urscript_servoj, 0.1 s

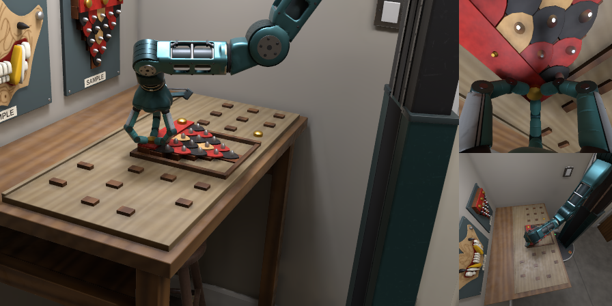R joints -4 23 64 -39 -93 -82, 502 -37 45, 0 0 -100, 6 100 0, 21, tips 0 -20 136, 16 9 135, -16 9 136. Torso joints 829. Base. Camera 337 1295 601, -2 -92 -39, -100 -1 7
servoj([-0.0754, 0.4042, 1.1209, -0.6872, -1.6185, -1.4375])
rq_move(218)
set_thumb([0.000, -0.020, 0.136])
set_index([0.016, 0.009, 0.135])
set_middle([-0.016, 0.009, 0.136])
set_torso([0.829])
set_base([0.000, 0.000, 0.0000])

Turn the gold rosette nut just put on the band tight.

servoj([-0.0500, 0.5338, 0.8973, -0.5790, -1.8205, -1.0071])
rq_move(243)
set_thumb([0.000, -0.007, 0.127])
set_index([0.000, 0.000, 0.123])
set_middle([0.001, 0.000, 0.123])
set_base([0.000, 0.000, -0.0001])
